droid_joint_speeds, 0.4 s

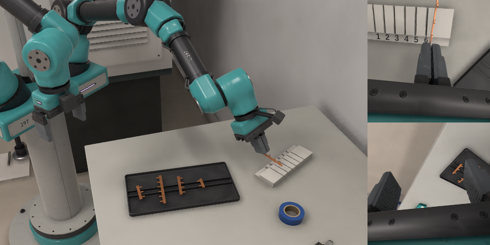R joints -6 22 113 -26 51 24, 549 -286 218, 0 0 -100, 0 100 0, 94. L joints -14 71 53 -45 40 21, 911 72 81, 48 4 -88, -27 -94 -20, 1. Camera 1265 -771 798, -48 66 -58, 81 59 0

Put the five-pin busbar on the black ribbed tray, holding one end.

[0.00, 0.00, 0.00, 0.00, 0.00, 0.00, 0.00, -0.14, -0.16, 0.75, -1.24, -0.05, 0.90, 1.00]
